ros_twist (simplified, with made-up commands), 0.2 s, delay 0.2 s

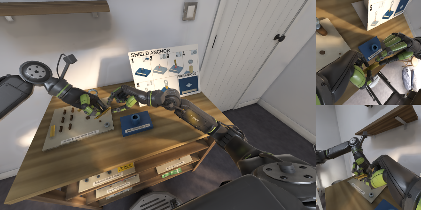R 441 34 188, -4 88 -47, 77 33 55, 8, tips 15 30 124, 15 63 125, 6 44 75, -10 40 66, -21 39 60. L 431 77 160, -76 -43 -49, -64 36 68, 4, tips 18 -33 106, 19 -60 108, 6 -45 63, -10 -43 56, -22 -42 51. Base. Camera 99 -27 498, 66 -23 -71, -33 -94 0

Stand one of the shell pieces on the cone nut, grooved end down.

right_twist: {linear: {x: 0.002, y: 0.016, z: -0.008}, angular: {x: 0.03, y: 0.00, z: -0.04}}
right_gripper: {position: 0.008}
right_thumb: {thumb_x: 0.000, thumb_y: 0.000, thumb_z: 0.000}
right_index: {index_x: 0.000, index_y: 0.000, index_z: 0.000}
right_middle: {middle_x: 0.000, middle_y: 0.000, middle_z: 0.000}
right_ring: {ring_x: 0.000, ring_y: 0.000, ring_z: 0.000}
right_little: {little_x: 0.000, little_y: 0.000, little_z: 0.000}
left_twist: {linear: {x: 0.000, y: 0.000, z: 0.000}, angular: {x: 0.00, y: 0.00, z: 0.00}}
left_gripper: {position: 0.000}
left_thumb: {thumb_x: 0.000, thumb_y: 0.000, thumb_z: 0.000}
left_index: {index_x: 0.000, index_y: 0.000, index_z: 0.000}
left_middle: {middle_x: 0.000, middle_y: 0.000, middle_z: 0.000}
left_ring: {ring_x: 0.000, ring_y: 0.000, ring_z: 0.000}
left_little: {little_x: 0.000, little_y: 0.000, little_z: 0.000}
cmd_vel: {linear: {x: 0.000, y: 0.000}, angular: {z: 0.00}}
